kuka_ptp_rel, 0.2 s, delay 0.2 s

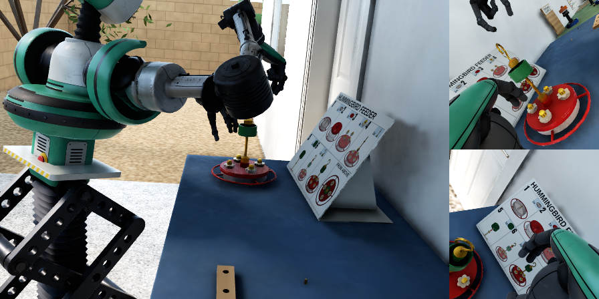R joints 150 86 -107 132 82 -93 58, 412 -305 288, 3 1 -100, 97 -25 3, 52, tips 15 13 124, 24 80 125, 6 80 125, -10 40 65, -21 39 59. L joints 67 24 -58 82 114 -61 -62, 495 -89 109, -7 -50 -87, 14 85 -50, 80, tips 15 0 124, 24 -94 125, 6 -95 125, -10 -40 65, -21 -40 59. Torso joints 216. Base. Camera -546 -1076 463, 70 66 -27, 70 -71 7

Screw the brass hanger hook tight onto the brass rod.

R: PTP_REL {A1 -0.05, A2 4.55, A3 1.40, A4 -0.53, A5 1.67, A6 0.10, A7 -7.99}
R: GRIP(51.9)
L: PTP_REL {A1 -0.55, A2 1.38, A3 1.10, A4 -0.25, A5 0.76, A6 -1.54, A7 -1.21}
L: GRIP(79.7)
